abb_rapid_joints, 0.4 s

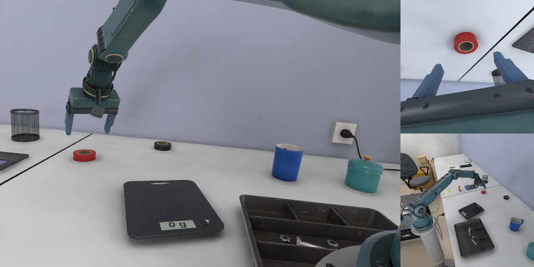R joints 11 70 48 -1 31 -2, 745 -138 101, 51 -8 -85, 14 99 -1, 90. Camera 48 166 273, 67 -72 -21, -71 -69 11
MoveAbsJ [10.9,69.7,48.5,-1.4,30.6,-2.0], vmax, fine, tool0;
g_MoveTo 90.0;

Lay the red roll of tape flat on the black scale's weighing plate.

MoveAbsJ [10.8,81.9,34.8,-0.6,23.7,-0.5], vmax, fine, tool0;
